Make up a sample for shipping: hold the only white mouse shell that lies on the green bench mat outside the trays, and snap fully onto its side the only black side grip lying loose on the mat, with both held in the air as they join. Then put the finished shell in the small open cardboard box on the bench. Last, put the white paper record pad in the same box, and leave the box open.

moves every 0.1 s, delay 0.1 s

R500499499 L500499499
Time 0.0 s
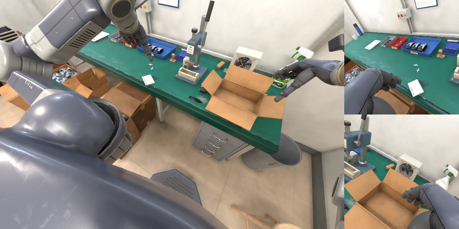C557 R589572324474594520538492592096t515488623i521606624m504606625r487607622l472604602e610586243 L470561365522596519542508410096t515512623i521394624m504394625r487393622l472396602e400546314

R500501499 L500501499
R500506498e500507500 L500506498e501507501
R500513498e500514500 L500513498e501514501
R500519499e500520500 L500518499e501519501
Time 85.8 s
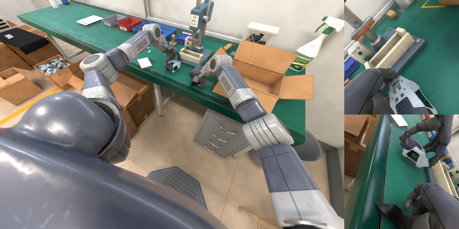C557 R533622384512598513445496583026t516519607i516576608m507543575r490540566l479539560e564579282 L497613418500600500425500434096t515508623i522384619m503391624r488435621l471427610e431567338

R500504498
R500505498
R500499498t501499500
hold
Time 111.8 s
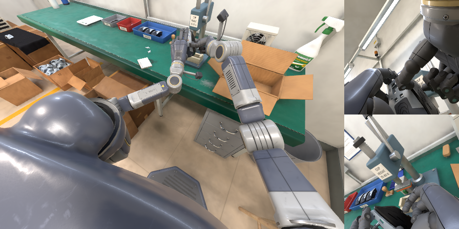C557 R522572401423531555561514578015t517527605i517568607m506544564r490542558l478541552e562584281 L514576402526526593508595471096t513508623i522384619m503391624r487435621l471427610e429604321

hold
Lt502477502r500500501
hold
hold
R491501498 Lt503477502i499516506r501500500
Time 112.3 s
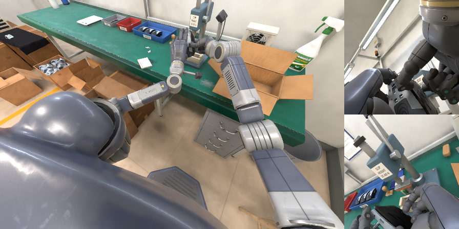C557 R521572401423531555561514578015t517527605i517568607m506544564r490542558l478541552e562584281 L514576402526526593508595471096t513508623i521385619m503392625r487435622l472432609e429604321

R488501498
R485501498
R484502498 Lr501499499
hold
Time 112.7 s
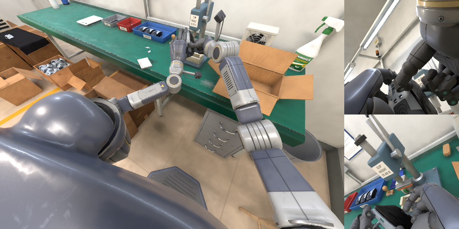C557 R520573401423531556562514577014t518527605i517569606m506544564r490542558l478541552e561584281 L513576402525526593508595471096t512508623i521385619m502392625r487435622l472432609e429604321

Lr502498499
Lt505477502
L509498495
R488501498 Lr503500501
R485502498
R483503498
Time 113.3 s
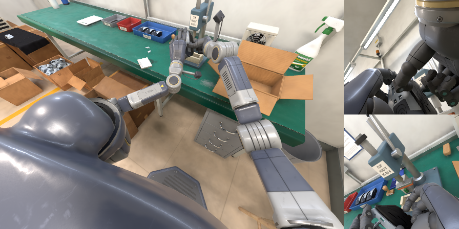C557 R519573401423530556562514577014t518528605i517569606m506544564r490542558l478541552e560584281 L512576402525526593508595471096t512508623i521385620m502392625r488434621l472432609e429604321

R481503498
R480504499500498500500
R481504499
Lm502514502
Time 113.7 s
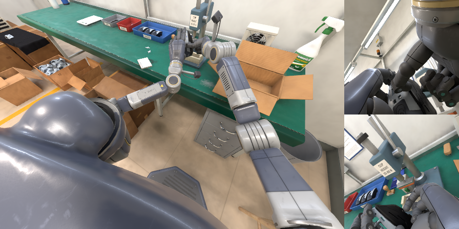C557 R518573402423530557562513577014t518528604i517570605m506544564r490542558l478541552e559584281 L511576403524527593509595471096t511508623i521385619m502392625r488433622l472432609e428604321

hold
hold
R480504498 Lr502501500
R477505499
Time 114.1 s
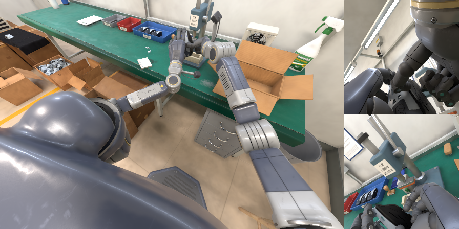C557 R517573402423530557562513577014t518528604i517570605m506544564r490542558l478541552e559584282 L511576403524527593509595471096t511508623i521384619m502391625r488432622l472432609e428604321

R476506500
R475506500
hold
hold
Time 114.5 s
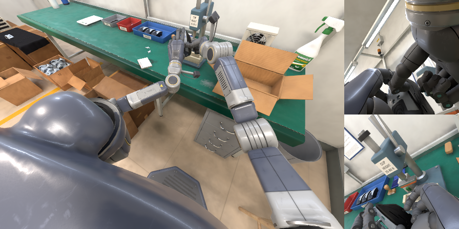C557 R516573402423530557562513577014t518529603i517571604m506544564r490542558l478541552e558584282 L510577404524527593509595471096t509508623i521384619m502390625r487432623l472432609e428604321

hold
R483505497
R488503497
R497501497
R504499496
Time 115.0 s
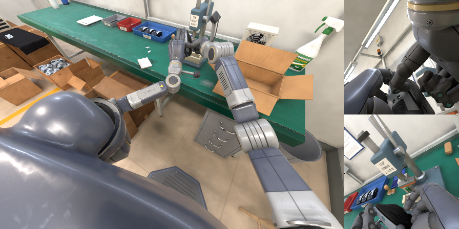C557 R518573402423530556562513577014t518528604i517570605m506544564r490542558l478541552e559584282 L512576403525526593509595471096t511508623i521384619m502390625r487432622l472432609e429604321

R509498496e508499499
R512498497e509498499
R510497498 Lt502476502
R506497498 Lt499476502
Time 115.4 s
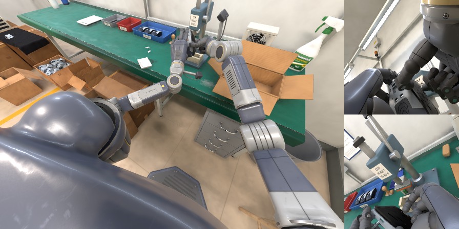C557 R523572401422531555561514578015t517526606i517567608m506544564r490542558l478541552e563584281 L515576402527526593507595471096t517509623i522384619m503391625r489433622l472432609e429604322

R504498498 Lt497476502m501514502r501500500
hold
Lt496475502m502513502r501500500
Lt495475502
Rt500502499i500497499
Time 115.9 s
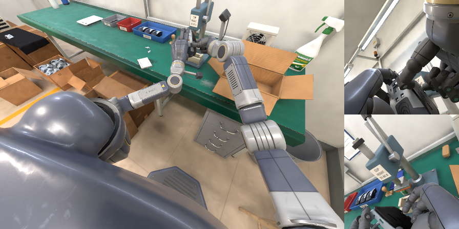C557 R523572401422530555561514578015t517526606i517567608m506544564r490542558l478541552e563584281 L515576401527526593507595471096t516509623i523384619m504391625r490433622l472432609e430604322

Rt500501500i500499500
Rt500499500i500501500
Rt500498500i500503500
Rt500496500i500504500
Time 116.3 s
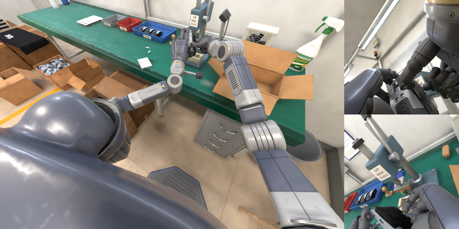C557 R524572401422530555561514578016t517525607i517567608m506544564r490542558l478541552e563584281 L515576401527527593507595471096t514509623i523384619m504391625r490433622l472432609e430604322

Rt500495501i500505500
Rt499492500i499507500m500499504r500498503l500499502
Rt499494499m500500506r500497504l501497503
Rt499497499m500500506r500499506l501497504
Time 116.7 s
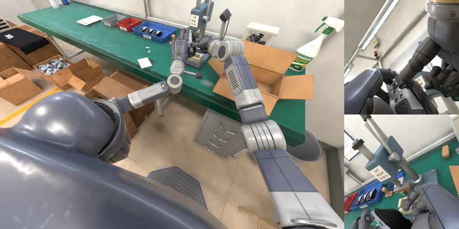C557 R524572401422530555561514578026t516518608i517574608m506544566r490541559l478541553e563584281 L515576401527526593507595471096t513508623i523385619m504391625r490433622l472432609e429604322

Rt500500499m500500506l501498503
Rr500501503
Rm500500503r500500502l500500502
Rr500500502
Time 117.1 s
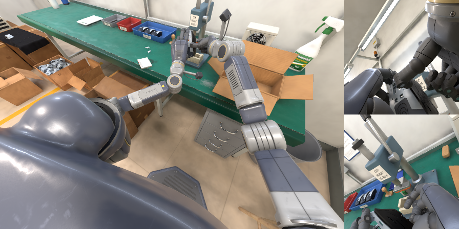C557 R524572401422530555561514578028t516517606i516576608m506544574r490540565l479538557e563584281 L515576401527526593507595471096t513508623i523384619m504391625r490433622l472432609e429604322

hold
Rl500500501
R501499498
R505498497l500501501 L500497502498501502500
R513496496 L501494504496501505500
R527493492500501498500 L507490504493502508500
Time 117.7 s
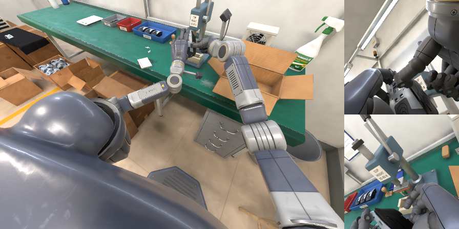C557 R525571400422530555561514578028t516517606i516576608m506544574r490540566l479539559e565584280 L515575402527529592505595469096t513508623i523384619m504391625r490433622l472432609e429602323

R540490486499503495500 L515488502490503510500
R547488479498504490500 L520488499489504511500e503468522
R548489473496506484500 L522489497489505512500e506463523
R546491465495507478500e533497486 L524489496489506512500e510462521
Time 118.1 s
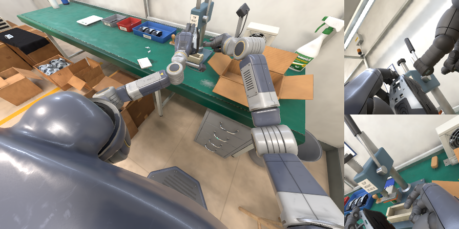C557 R543568394429540558566508575028t516517606i516576608m506544574r490540566l479539559e575585276 L521572403526546585489589455096t513508623i523384619m504391625r490433622l472432609e430589332

R544492459495507474500e534496484 L527490494489506511500e514463520
R542494454494506473500e532497482 L529492492489506511500e518464518
R539496451494504473500e531498480 L531493491489507511500e521465515
R537497449494502473500e530498477 L532493491489507510500e523467513
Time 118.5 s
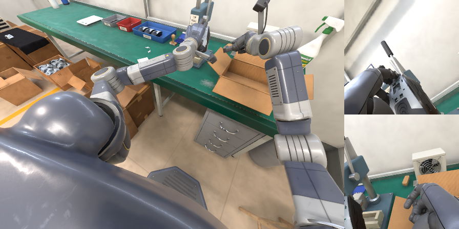C557 R563566376456567560573487568028t516517606i516576608m506544574r490540566l479539559e590584268 L533569401523564573469577444096t513508623i523384619m504391625r490433622l472432609e437573339

R535499447493501474500e530498475 L533495489489508510500e525470509
R533500446492500476500e529498472 L533496489489508510500e526473508
R532500445492499477500e528499469 L533497489489509510500e528476506
R531500445492498478500e526498467 L533498488489509509500e529479504
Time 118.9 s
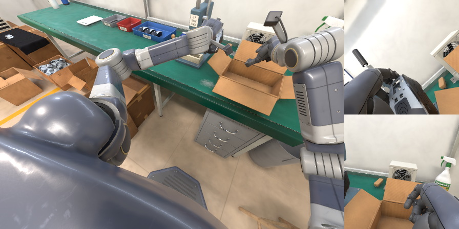C557 R579567353486584553565468569028t516517606i516576608m506544574r490540566l479539559e603584255 L547568396520578559451560437096t513508623i523384619m504391625r490433622l472432609e449561343

R530502444491497479500e525499464 L532500488489509508500e530483502
R529502444491497480500e523499461 L532501488489510508500e531486501
R529502444492497482500e520501458 L532503489490510508500e533490500
R529502443492497484500e517502454 L531505489490510508500e534493498
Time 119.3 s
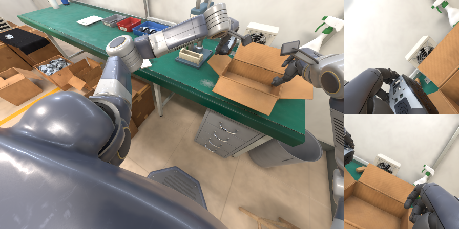C557 R594567328511590542551458575028t516517606i516576608m506544574r490540566l479539559e612585238 L562569391516589542435542437096t513508623i523384619m504391625r490433622l472432609e462554344

R529502443492497485500e513504451 L530508488490510508500e534496496
R529502443492497486500e508506449 L528510489490511507500
R529502443493497488500e503510446 L526513490490511507500
R530502444494497490500e496513446 L523517492490511507500
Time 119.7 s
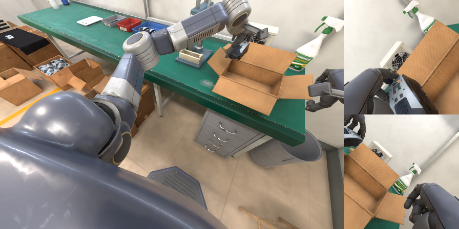C557 R607569303530590533538457582028t516517606i516576608m506544574r490540566l479539559e616588215 L575573386510596525421523443096t513508623i523384619m504391625r490433622l472432609e477553341

R531501445495498491500e490516447 L521520492490511507500
R531501445496499493500e484518449 L519523493490511507500
R530500447497499495500e481519455 L516524494491511506500
R525499459499499497500e482515468 L509522496493508504500
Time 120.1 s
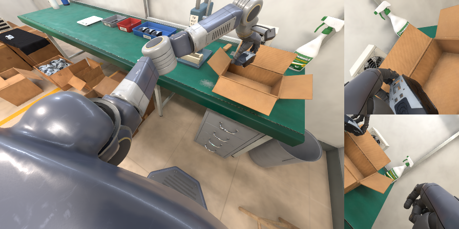C557 R621570279540587528531458585028t516517606i516576608m506544574r490540566l479539559e609596193 L584583382502600509411506455096t513508623i523384619m504391625r490433622l472432609e492554336

R517499473e487510481 L502516499496505503500
R507499487500500499500e494505492 L499508501
L498502500
hold
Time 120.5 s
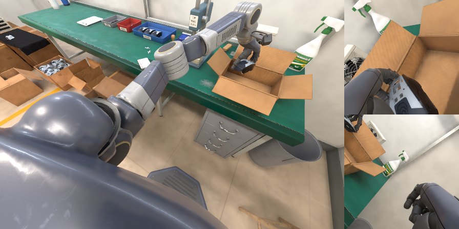C557 R628569269541586529529457586028t516517606i516576608m506544574r490540566l479539559e605599188 L586589381499600503408500461096t513508623i523384619m504391625r490433622l472432609e496555334

R499499500
hold
hold
R498499501 L498499500
R497499502 L497499501
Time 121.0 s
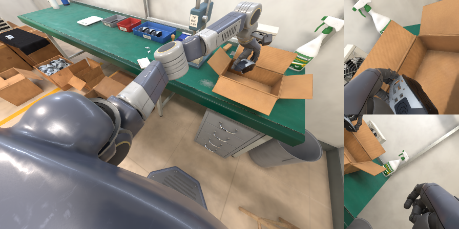C557 R628569269541587529530458586028t516517606i516576608m506544574r490540566l479539559e606599188 L586589381499600504408500461096t513508623i523384619m504391625r490433622l472432609e496555334

hold
hold
hold
Lr501488500l501487500
Lr502484502l502487500
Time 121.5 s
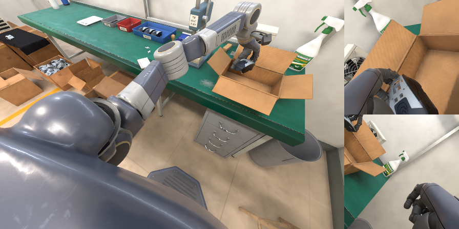C557 R628569269541587529529458586028t516517606i516576608m506544574r490540566l479539559e606598188 L585588382499600504408500461096t513508623i523384619m504391625r490432622l472430610e495555334

Lr503484502l502485499
Lr505484500l501486497
Lr506484499l500487497
Lr505484498l500490497
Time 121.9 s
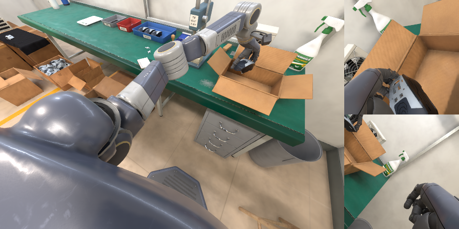C557 R628569269541587529529458586028t516517606i516576608m506544574r490540566l479539559e606598188 L585588382499600504408500461096t512508623i523384619m504391625r494412624l474410607e495555334

Lt501476502r503484497l500494498
Lr500483496l500495499
hold
hold
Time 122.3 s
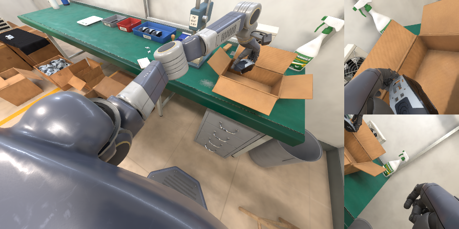C557 R628569269541587529529458586028t516517606i516576608m506544574r490540566l479539559e606598188 L586588382499600504408500461096t512507623i524383619m505389625r494395621l474402605e495555334

L498509500r499500501l498494497
L497521500l498493497
L497536501501500501500i497519507m501517503
L498546501501499501500
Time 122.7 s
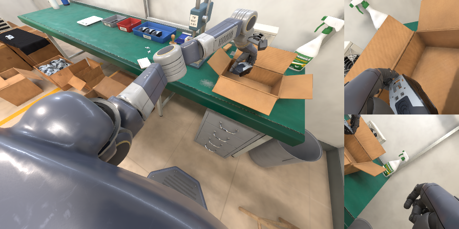C557 R628569269541587529529458586028t516517606i516576608m506544574r490540566l479539559e606598188 L585597382498600504408500461096t513507624i523382618m504388625r493394622l472396602e494560335

L499546499t499478501
L498537499
L498523499
L498512500
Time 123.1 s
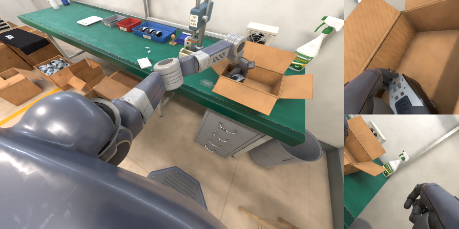C557 R628569269541587529529458586028t516517606i516576608m506544574r490540566l479539559e606598188 L585614382497600504408499460096t513506624i523382618m504388625r493395622l472397603e493569335

L499504500
hold
hold
hold
L498500499e500498500
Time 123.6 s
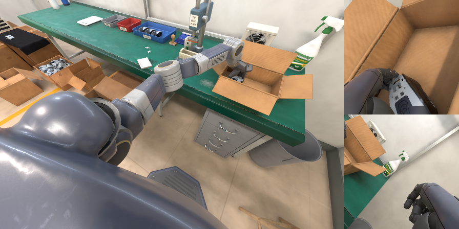C557 R628569269541587529529458586028t516517606i516576608m506544574r490540566l479539559e606598188 L585615382498600505408500460096t513506624i523382618m504388625r493395622l472397603e493570335

L498503499e500499500
L499504499e501501499
L499506499
L499506499
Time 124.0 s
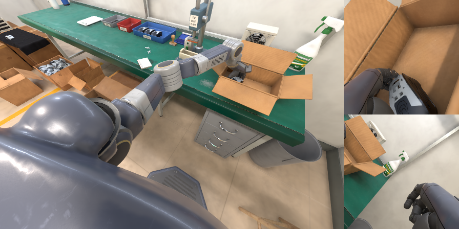C557 R628569269541586529529458586028t516517606i516576608m506544574r490540566l479539559e606599188 L585617382498600505408500460096t513506624i523381618m504388625r493395622l472397603e493570335

L499499500
hold
L499500499
L498500499
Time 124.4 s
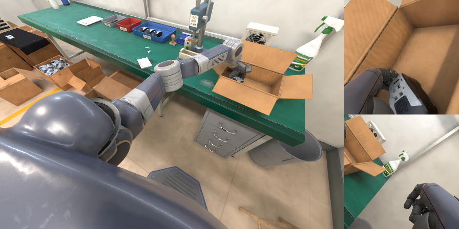C557 R628569270541587529530458586028t516517606i516576608m506544574r490540566l479539559e606598188 L585616382498600504408500460096t512506624i523381618m504388625r493395622l472397603e493570335

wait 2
Lt499483501i498516506m501514502
Lt500494501i499506503m501505501l500499500
Lt500501500i500499500m500499500r500499500
Lt500502500i500498499m500498499r500498499l500499499
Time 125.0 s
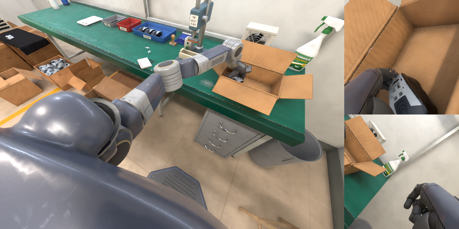C557 R628569269541586529529458586028t516517606i516576608m506544574r490540566l479539559e606598188 L585617382498600504408500460096t513507623i523379617m504386624r493394622l472396603e493570335

Lt500503500i500498498m500498498r500496498l500497498
Lt500502500i500496497m500497498r500495497l500496497
Lt501510496i499495494m500493493r498488493l500490493
Lt502519489i498488486m501484485r497486490l500488490
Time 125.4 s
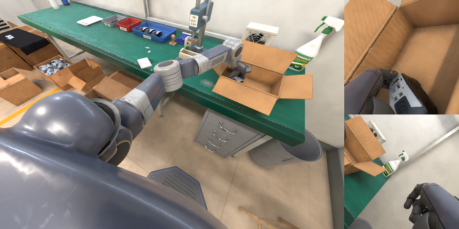C557 R628569269541586529529458586028t516517606i516576608m506544574r490540566l479539559e606598188 L585616382498600505408500460096t513513622i523376615m504381621r492388619l472392599e493570335

Lt502522486i498491487m500487486r497489493
Lt499512492i499497495m500497495r497493495l499494495
Lt501503497i500504504m500505503l499496496
Lt501497501i500508508m500507505l499496496
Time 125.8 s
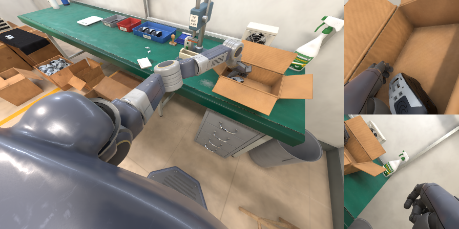C557 R628569269541587529529458586028t516517606i516576608m506544574r490540566l479539559e606598188 L585617382498600505408500460096t514532611i521370606m504373611r488377611l472382591e493570335

Lt501498501i500507507
hold
hold
L498495499
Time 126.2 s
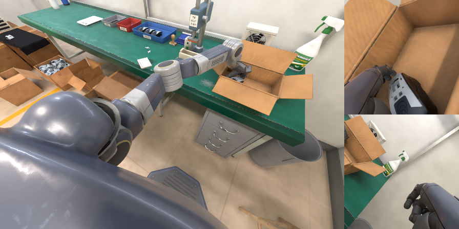C557 R628569269541587529529458586028t516517606i516576608m506544574r490540566l479539559e606598188 L585617382498600505408500460096t515530612i521377613m504377614r488376610l471380590e493570335

L498488499r499500500
L499475499
L499462499501500500500
L498453499502501500500
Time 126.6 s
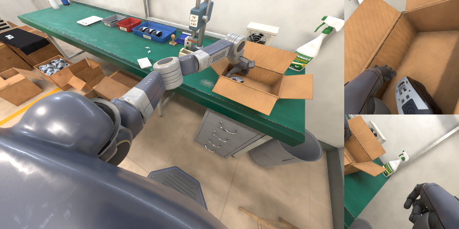C557 R628569269541587529529458586028t516517606i516576608m506544574r490540566l479539559e606598188 L585607382498600505408500460096t515530612i521377613m504377614r487376610l471380590e493565335

L494448500503501500500
L485451503507501500500e486476507
L475456506510501500500
R498499500 L461467511511502500500
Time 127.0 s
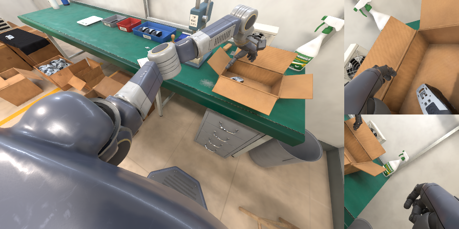C557 R628569269541587529530458586028t516517606i516576608m506544574r490540566l479539559e606598188 L579585384498599515408504462096t515530612i521377613m504377614r487376610l471380590e486555339

L451477515510502500500
L443488520508501500500
L440495522506500500500e447505508
L439499523505500501500e450504504
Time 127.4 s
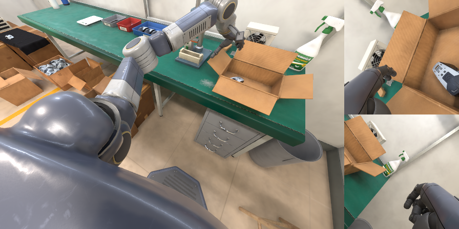C557 R628569269541587529529458586028t516517606i516576608m506544574r490540566l479539559e606598188 L556579393498596528407509464096t515530612i521377613m504377614r487376610l471380590e463557344

L439501522504500501500e454509500
L439503522e458512497
L439504523502500501500e460511494
L440505524502499501500e464511492
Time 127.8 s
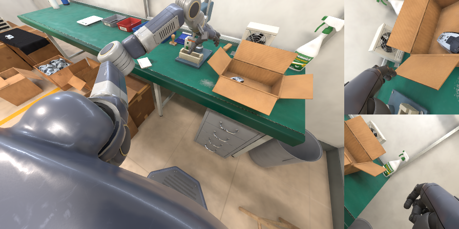C557 R628569269541587529529458586028t516517606i516576608m506544574r490540566l479539559e606598188 L530580403497594533407510465096t515530612i521377613m504377614r487376610l471380590e443561343

L440507524502499500500e467511491
L440508523e470510490
L440508523501499501500
L441509524
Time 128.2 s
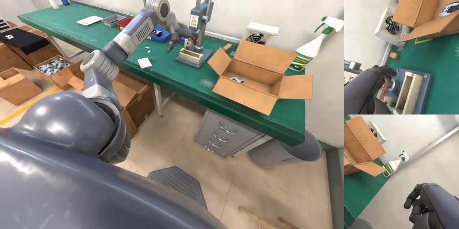C557 R628569270541586529529458586028t516517606i516576608m506544574r490540566l479539559e606599188 L504584414497593535407510464096t515530612i521377613m504377614r487376610l471380590e430566338

L441510523501499501500
L441511523e486503494
L442512523500499501500
L442514523501499502500
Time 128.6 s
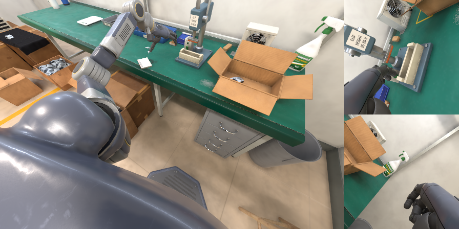C557 R628569270541586528529458586028t516517606i516576608m506544574r490540566l479539559e606599188 L478589425495593536408510463096t515530612i521377613m504377614r487376610l471380590e423568335

L443517523501499502500
L445520522500499503500
L450522520500499504500
L465521514501499504500
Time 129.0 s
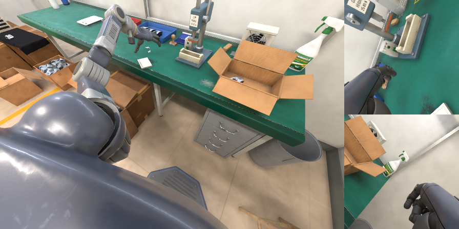C557 R628569270541586528529458586028t516517606i516576608m506544574r490540566l479539559e606598188 L454598435491593536408506462096t515530612i521377613m504377614r487376610l471380590e425568336

L481517507501499504500
L492510502
hold
hold
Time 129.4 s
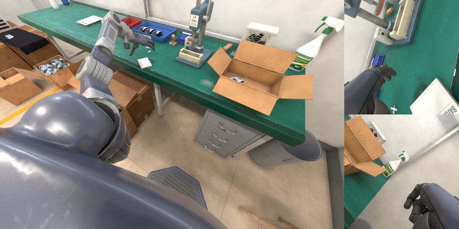C557 R628569270541586528529458586028t516517606i516576608m506544574r490540566l479539559e606598188 L448603437488592536408503461096t515530612i521377613m504377614r487376610l471380590e426569336

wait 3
L501499499
L502499498
hold
L500499499
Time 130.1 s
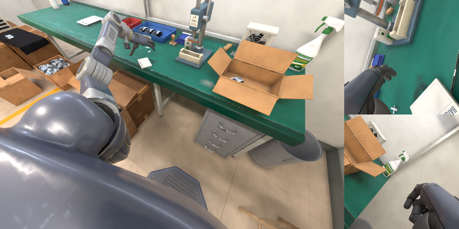C557 R628569270541586528529458586028t516517606i516576608m506544574r490540566l479539559e606598188 L449603437488592536408503461096t515530612i521377613m504377614r487376610l471380590e426569336

hold
hold
L499513500t500494504i500509506m500508506r500509506l501507506e501503500
L498526500t500489507i500513509m500511508r500512508l501510509e502510500
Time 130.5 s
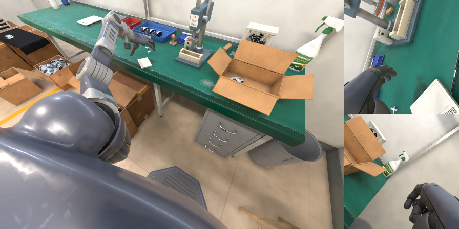C557 R628569270541586528529458586028t516517606i516576608m506544574r490540566l479539559e606598188 L449603437488592537408503461096t515530612i521377613m504377614r487376611l471380590e426570336

L497530501i500513508m500511508r500512508l501510508e504512500
L498526501t501493504i500513507m500512507r500511506l500510508
L499520500t501496502i500512504m500512504r500511504l500510507
L500513499t500497502i500508503m500511503r500510502l500508505
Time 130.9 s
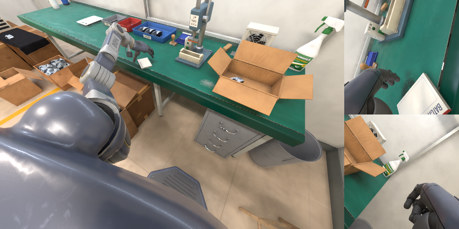C557 R628569270541586528529458586028t516517606i516576608m506544574r490540566l479539559e606599188 L448616438488592536408503461096t515519619i521393623m504391624r487391620l472393600e428574336

L500506499t500494503i500502501m500504501r500503501l500504502
Lt500491503i500501500m500503500r500503500
Lt500497501i500504501m500501500l500501500
L500499498t500486502i500511502m500505500l500501501
